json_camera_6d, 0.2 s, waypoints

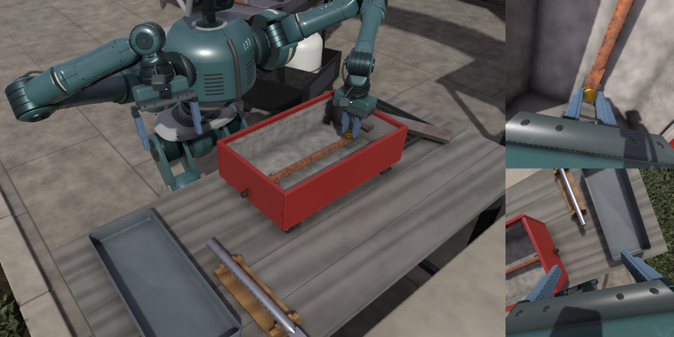R -175 -72 956, 17 91 38, -88 31 -35, 110. L 282 -110 1265, 1 78 63, -71 -44 55, 24. Base. Camera 799, -2 -78 -62
{"right": {"position": [-0.175, -0.072, 0.956], "rotation": [0.438, 0.279, -0.855, -0.883, 0.310, -0.351], "gripper": 0.110}, "left": {"position": [0.282, -0.110, 1.265], "rotation": [-0.706, 0.450, -0.547, -0.708, -0.437, 0.555], "gripper": 0.024}, "base": [0.000, 0.000, 0.000]}

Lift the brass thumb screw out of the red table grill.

{"right": {"position": [-0.175, -0.072, 0.956], "rotation": [0.438, 0.279, -0.855, -0.883, 0.310, -0.351], "gripper": 0.110}, "left": {"position": [0.282, -0.112, 1.263], "rotation": [-0.707, 0.448, -0.547, -0.707, -0.436, 0.557], "gripper": 0.000}, "base": [0.000, 0.000, 0.000]}
